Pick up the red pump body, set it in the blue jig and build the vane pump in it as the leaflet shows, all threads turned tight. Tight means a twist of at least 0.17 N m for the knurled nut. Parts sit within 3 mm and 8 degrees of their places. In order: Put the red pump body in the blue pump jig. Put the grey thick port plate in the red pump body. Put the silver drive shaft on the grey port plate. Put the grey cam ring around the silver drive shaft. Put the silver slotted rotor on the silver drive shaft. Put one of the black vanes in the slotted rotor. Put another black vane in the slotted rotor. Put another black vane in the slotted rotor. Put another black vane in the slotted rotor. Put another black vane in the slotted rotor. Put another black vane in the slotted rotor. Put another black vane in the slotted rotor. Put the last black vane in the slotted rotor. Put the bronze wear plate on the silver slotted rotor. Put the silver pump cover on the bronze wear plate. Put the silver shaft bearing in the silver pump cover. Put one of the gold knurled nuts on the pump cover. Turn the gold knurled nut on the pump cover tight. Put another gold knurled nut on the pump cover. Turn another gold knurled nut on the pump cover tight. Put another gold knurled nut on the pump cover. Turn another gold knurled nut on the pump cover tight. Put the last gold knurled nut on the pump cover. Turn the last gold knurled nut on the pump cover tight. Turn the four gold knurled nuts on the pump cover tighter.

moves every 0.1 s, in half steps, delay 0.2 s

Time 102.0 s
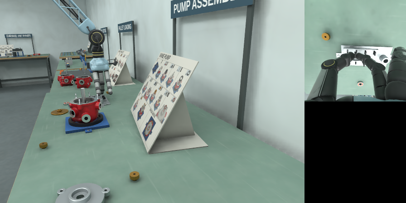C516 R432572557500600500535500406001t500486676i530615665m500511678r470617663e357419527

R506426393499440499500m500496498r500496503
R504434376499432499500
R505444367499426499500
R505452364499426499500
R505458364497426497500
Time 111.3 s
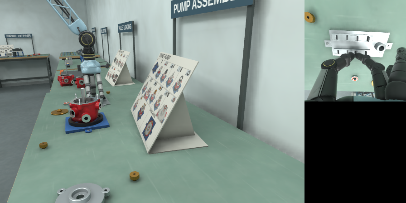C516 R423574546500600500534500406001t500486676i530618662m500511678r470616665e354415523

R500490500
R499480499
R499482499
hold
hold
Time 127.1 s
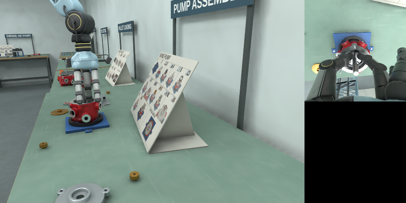C516 R441559467502600492528491404010t500482676i530620660m500515678r470620660e366402491

hold
R503500500506500513500
R506498500510500526500
R511498498505500533500
R508500500497500532500
R507500505493500531500i500502499r500502499
R505502503491500526500i500503498r500503498
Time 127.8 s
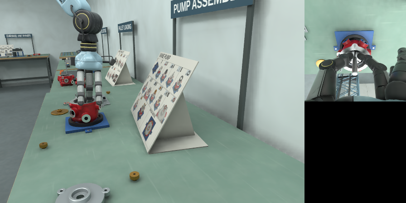C516 R441558467488599496528499404010t500482676i530621660m500516678r470621660e372406490

R506502500495500518500
hold
Rt500498501
Ri500501499
Ri500501499
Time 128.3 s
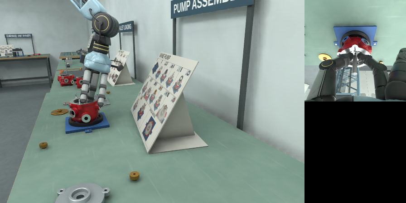C516 R442558467470595491529500404009t500483675i530623658m500516678r470624658e380414495

R500504500t500502501i500502498m500496500r500501499
R501508501t500504501i500502498m500494500
R501508501
Rt500504500m500494499
Rt500501500m500497499
Rt500502499i500499500m500495498r500499501
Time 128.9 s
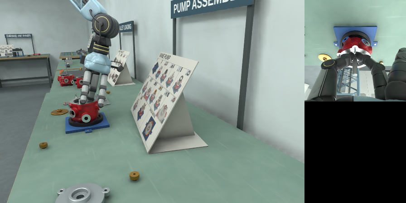C516 R442559467470595491529500404001t500487676i530622659m500511679r470623659e381414495

Ri500497502r500497503
Rt500503499i500497502m500494498r500496504
Ri500499500r500496503
hold
Ri500503497r500498501
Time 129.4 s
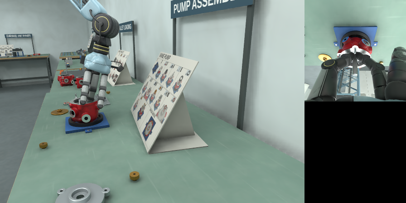C516 R442559467470595491529500404000t500487676i530614666m500510679r470620661e381414495

hold
hold
Rt500501500i500503498m500497499r500503498
R503504497t500500499i500501499m500499500r500503498
Rt500499500m500501500
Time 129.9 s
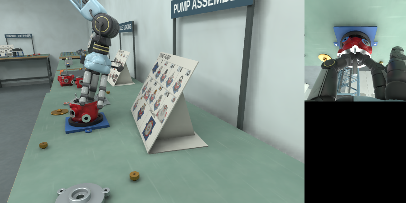C516 R442559467470595491529500404000t500487676i530611668m500510679r470611668e381414495

Rt500499500r500501499
Rt500499500m500502500
R501502501t500498500m500502500
Rm500502500r500499501
Rm500503500r500498502
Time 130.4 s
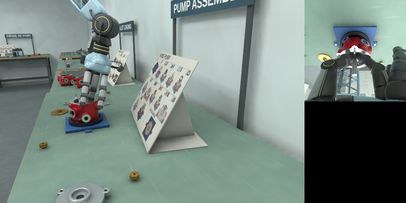C516 R442559467470595491528500404001t500487675i530612667m500511678r470613666e381414495

Rt500497501r500499501
Rt500496501r500501499
Rm500503501
hold
Rt500495502
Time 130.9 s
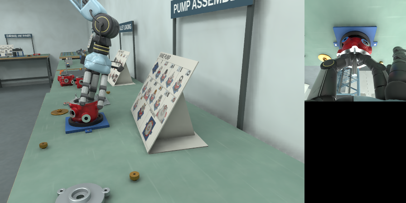C516 R442559467470595491528500404002t500487675i530612667m500512678r470612667e381414495

Rt500500501i500513490m500498500r500514488
R500502500t500502501m500496500
Rt500503501
Rt500499500m500499499
R500502500t500501499i500499500m500496498r500504496
Ri500497502r500501499
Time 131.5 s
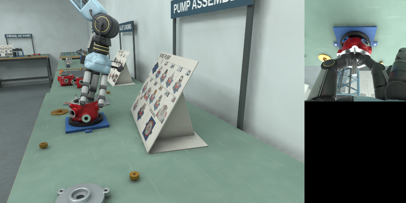C516 R442559467470595491528500404000t500487676i530623659m500511678r470618663e381414495

Rt500502499i500496503m500494498r500499500
Ri500499501
R500500500502500496500t500502500r500501499
R497500500503500489500i500502498
R496498498504500483500
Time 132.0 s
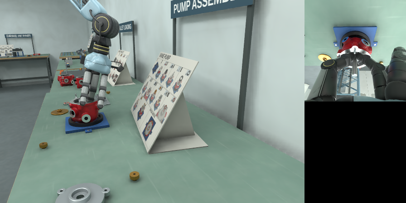C516 R442559467470595491528500404000t500487675i530615666m500510678r470614666e381414495

R495498497505500479500
R495500497507500478500i500497502r500504497
R493500498507500475500i500495503
R493500498507500475500
R493500498507502478500
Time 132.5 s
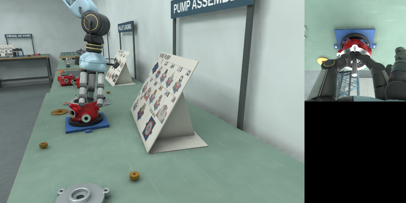C516 R442559467484599495529500404000t500487676i530616664m500510678r470613667e374408491

R496498496505502485500
R499500499503500492500
hold
hold
hold
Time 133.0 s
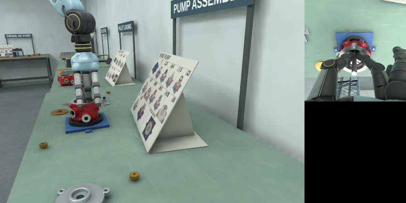C516 R441559466500600500528500404000t500487676i530611667m500510678r470615666e368402485

Rt500503499i500499501m500497499
hold
hold
Rt500502499m500498499r500501499
Rt500499500i500501499m500499500r500501500
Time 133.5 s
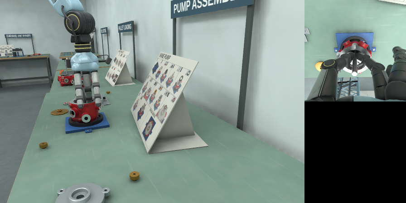C516 R441559467500600500528500404000t500487676i530611668m500510678r470615666e368401485

Rm500501500
Rt500499500r500501499
Rt500499500m500501500
Rt500499500m500501500
Rt500499500
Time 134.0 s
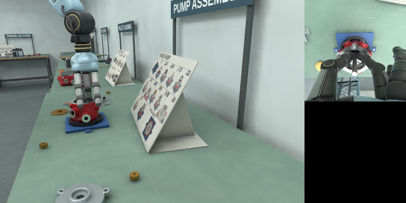C516 R441559467500600500528500404003t500485676i530611667m500511678r470615665e368401485

Rr500499501
R503500500i500502499m500501500r500501499
R504502502i500508495r500506496
Ri500510493r500508494
Ri500509493r500508494
Ri500504496
hold
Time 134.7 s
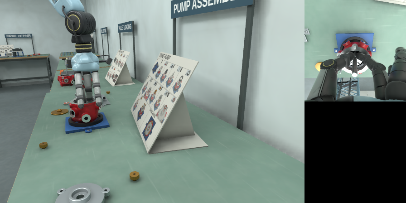C516 R441559467500600500528500404004t500485676i530619662m500512678r470619662e368402485

hold
Ri500502498
Ri500502498
Ri500502498
Ri500502498
Rt500499500
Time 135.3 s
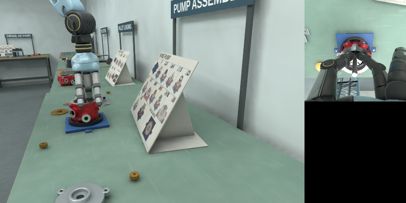C516 R441559467500600500528500404004t500485676i530616664m500512678r470621660e368402485

Ri500504496
Rt500501500i500510491m500498500r500503497
Rt500504500m500495500
hold
Rt500499500m500499499
Rt500502499i500505495m500495498r500503498
Rt500504498i500501499m500492496r500499501
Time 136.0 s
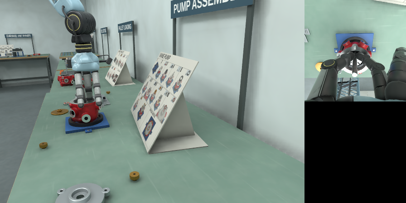C516 R441559467500600500528500404001t500487676i530618662m500511679r470621660e368402485

Ri500497502r500495504
Rt500505498i500496503r500492506
Ri500497502r500492506
Ri500499500r500492505
Rr500492505
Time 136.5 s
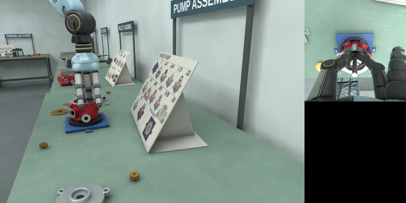C516 R441559467500600500528500404000t500487675i530611668m500510678r470616665e368402485

Rr500492505
Ri500504497r500492505
R500500500500500497500
R499498499502500493500
R496498498505500485500r500497501
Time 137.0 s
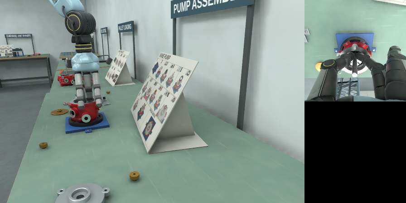C516 R441559467500600500528500404000t500487675i530606672m500510678r470605672e368402485

R495498497505500479500
R493500498507500475500
R494500500509500474500
R495500497508500476500e480480445
R496500496505500482500
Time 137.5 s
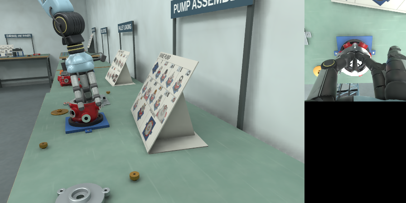C516 R441559467516599504529500404000t500487675i530606672m500510678r470600673e364398479

R497500500504500486500
R496500498505502488500
R497500497503502489500
R499500499503500492500
hold
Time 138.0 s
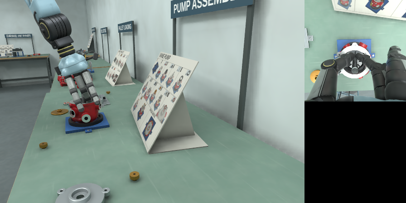C516 R440559466530595509528500404000t500487675i530606672m500510678r470600673e361394466

R499500499503500497500
R497500500502500496500
R499500499502500496500
R499502499502500496500
R497506500
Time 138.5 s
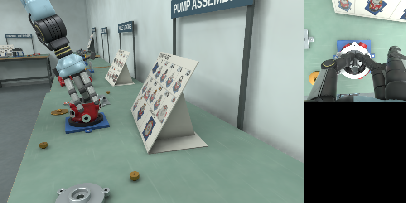C516 R440559466534594510528500404000t500487675i530606672m500510678r470601673e361393458

R496506498500500497500
R499506499500500497500
R499504499502500496500
R499500499502500496500
R499500499502500496500e505508431
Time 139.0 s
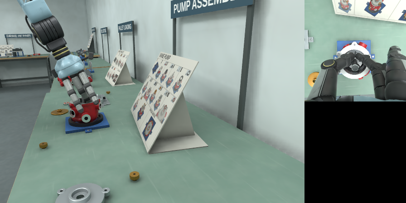C516 R439559466537592511528500404000t500487675i530606672m500510678r470601673e361393448

R500500500502500496500
hold
hold
R501500501501500499500
hold
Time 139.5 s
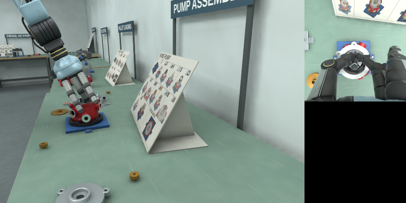C516 R439559466540591511528500404000t500487675i530606672m500510678r470601673e362394434

hold
hold
hold
hold
R499502501500500497500
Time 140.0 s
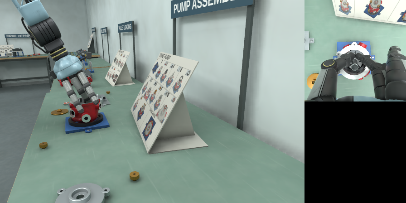C516 R440559466540591512528500404000t500487675i530606672m500510678r470601673e362395432

R497502503500500494500
R496502501503500492500
R497502503503500489500
R499502501505500488500e508526425
R500502500506500486500
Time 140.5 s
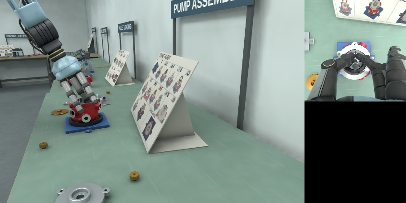C516 R439559467544589513528500404000t500487675i530606672m500510678r470601673e362397425

R500502500505500488500
R500502500505500488500
hold
R500500500502500496500
hold
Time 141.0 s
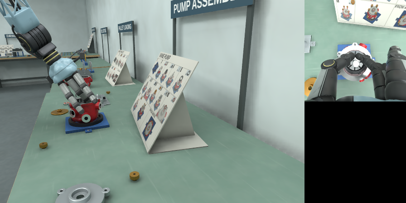C516 R439559467553583516528500404000t500487675i530606672m500510678r470601673e364403409

hold
hold
hold
hold
hold
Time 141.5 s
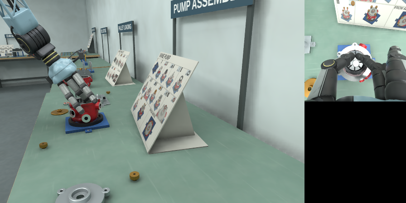C516 R439559467554583516528500404000t500487675i530606672m500510678r470601673e364404406

R497502500
hold
hold
R497500500
hold
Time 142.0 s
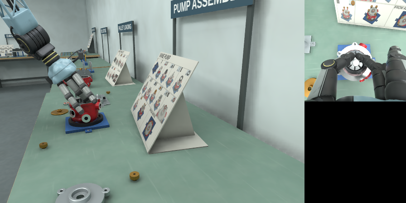C516 R439559467554583516528500404000t500487675i530606672m500510678r470601673e364404406

hold
R500498500
R503498500
R504498502
hold
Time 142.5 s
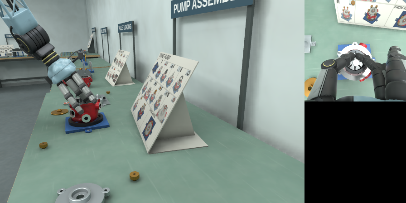C516 R438559467554583516528500404000t500487675i530606672m500510678r470601673e364404406

R501502501
R500502500
R500504500
hold
hold
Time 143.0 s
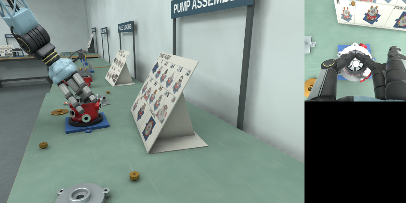C516 R439559467554583516528500404000t500487675i530606672m500510678r470601673e364404406

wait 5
R500502497500494500500
R500500497500490500500
R500500497500488500500
R501500499499488501500
hold
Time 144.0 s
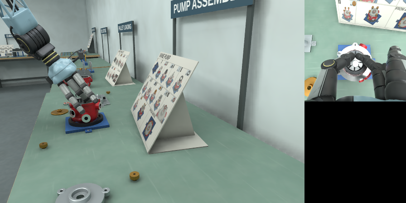C516 R439559467554582518531500405000t500487675i530606672m500510678r470601673e364404405

R500502500
R500504500
hold
R499504499
hold
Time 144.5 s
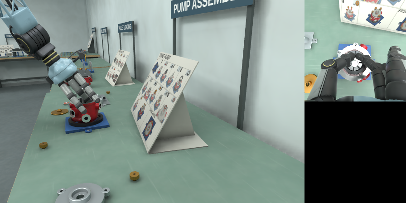C516 R439559467552583520536500407000t500487675i530606672m500510678r470601673e363404404

hold
hold
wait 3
R499502499502500496500
R497500500503500492500
R497500500503500489500
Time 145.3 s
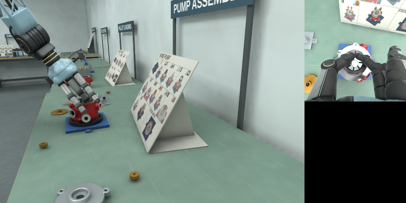C516 R439559467552583521536500407000t500487675i530606672m500510678r470601673e363404404

R497500500502500490500
R499502501
hold
R500502500
R500502500
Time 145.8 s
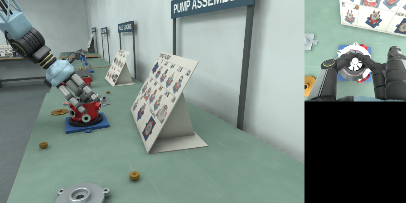C516 R439559466558579522536500407000t500487675i530606672m500510678r470601673e364409395

R500504500
hold
R500504500
hold
R501504499
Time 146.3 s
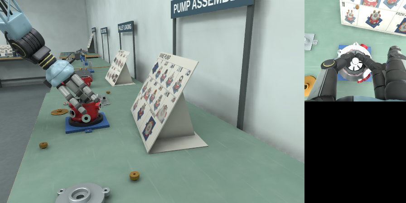C516 R438559467558578522536500407000t500487675i530606672m500510678r470601673e364410395

R501504499500500500500
hold
hold
hold
hold
hold
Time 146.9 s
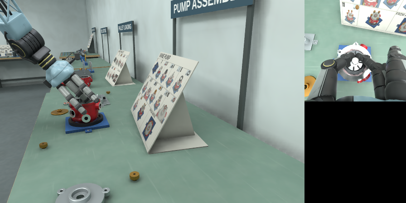C516 R439559467558578523536500407000t500487675i530606672m500510678r470601673e364410394

R500502500t500504499i500506496m500495499
Rt500503499i500507495m500496499r500503499
R500500500i500508494r500505497
Ri500507495m500497499r500507496
Rt500502499i500508494r500506496
Ri500508494m500497499r500506497
Rr500505497
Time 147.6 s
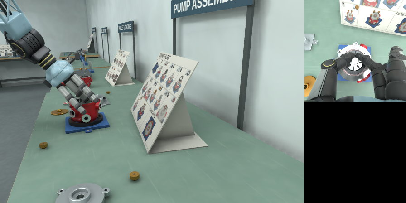C516 R438559466558578522536500407000t500487675i530609670m500510678r470605671e364410394

Ri500506495m500498499r500504497
Rr500503498
hold
Ri500505496r500502499
hold
hold
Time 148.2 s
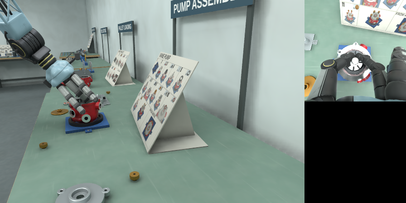C516 R439559466558578522536500407001t500486675i530614666m500510678r470614666e364410394

hold
hold
R500502500r500501499
R497504500
hold
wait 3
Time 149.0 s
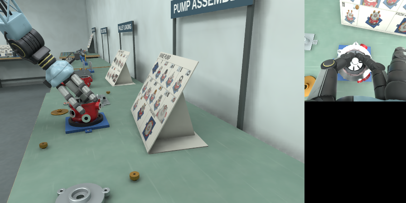C516 R438559466558578522536500407001t500487675i530616665m500511678r470615665e364410394

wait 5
R500502500
hold
R500500500
hold
hold
Rt500501500i500502499m500499500
Rt500501500i500501500m500499500
Rt500499500m500501500
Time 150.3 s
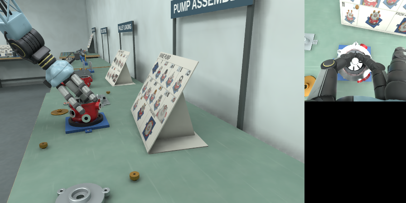C516 R438559466558578522536500407001t500487675i530616665m500511678r470615665e364410394

hold
Rt500498500i500499501m500502500
Rt500498500
Rt500498500
Rt500498500m500501500
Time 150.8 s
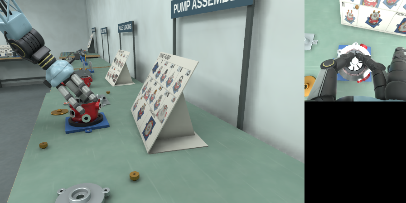C516 R438559466558578522536500407003t500486675i530616665m500512678r470615665e364410394

Rt500498500
Rt500497501m500501500
hold
hold
hold
hold
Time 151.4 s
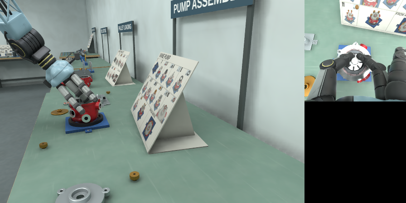C516 R438559466558578522536500407005t500485675i530616665m500513678r470615665e364410394

hold
R501498501498500504500t500497501
R504494502497500508500
R507490502494500514500
R507486502494500514500t500501500i500504497m500501500r500504497e480452582
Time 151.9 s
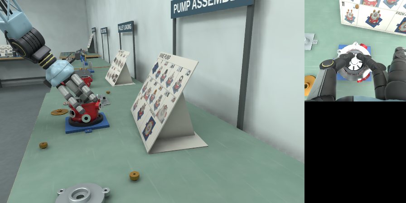C516 R438559466557579522536500407006t500484675i530616665m500513678r470615665e364409395

R506486500493500517500i500506495r500507495e481452592
R506484500493500517500i500507494r500508494e482452602
R505488503495500512500e484460600
R501496504495500510500i500504496r500502498e491474583
R497502500495500507500r500501499
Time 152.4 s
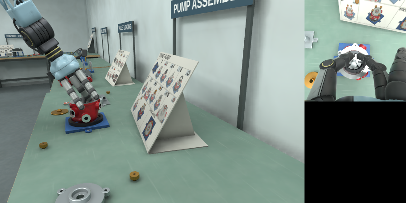C516 R440556467546587518536500407007t500484676i530621660m500514678r470623659e360398415

R500498497495500507500i500503497r500501499
R501496499i500505496r500503497
R503492503498500504500
R503490500498500504500i500504496
R504488502498500504500i500501499r500504496
